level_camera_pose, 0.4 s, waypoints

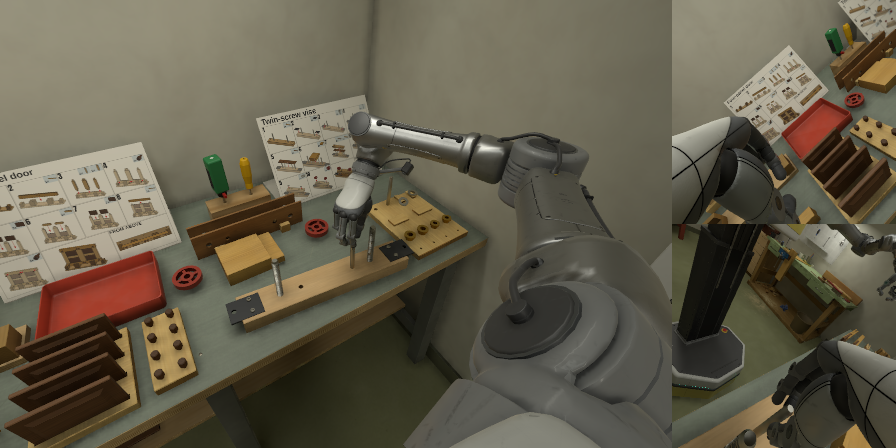R 44 532 577, -2 100 -6, -54 -6 -84, 19, tips 16 33 134, 25 68 135, 7 69 135, -11 43 71. L -520 360 152, 0 100 0, 35 0 -94, 8, tips 17 -33 123, 18 -68 123, 6 -47 80, -11 -43 71. Base. Head -41 40. Camera 1477, 0 65 76, 100 0 0
R511633394498600494446494416019t500500500i500500500m500500500r500500500 L370590288500600500535500406008t500500500i500500500m500500500r500500500 B500500500 E500500

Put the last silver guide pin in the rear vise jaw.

R512617396497600495441494419027t499496500i500505500m500504500 E501500
